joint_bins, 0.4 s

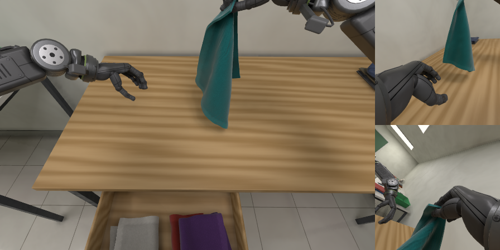R joints 81 54 -58 104 124 -34 -30, 537 -82 1187, 31 70 -65, 26 59 76, 0, tips 12 36 105, 18 44 106, 3 41 107, -11 38 102, -22 39 91. L joints 98 63 -101 105 128 -38 -3, 510 144 985, -21 -52 -83, -81 57 -16, 36, tips 12 -15 104, 17 -64 105, 3 -64 105, -10 -64 102, -23 -66 92. Torso joints 656. Base. Head 0 52. Camera 129 0 1319, 61 0 -79, 0 -100 0

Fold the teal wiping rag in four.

120 123 138 117 151 108 101 0 128 128 128 128 128 128 128 128 128 128 128 128 128 128 128 110 109 138 105 155 134 132 114 128 128 128 128 128 128 128 128 128 128 128 128 128 128 128 129 128 128 128 128 128
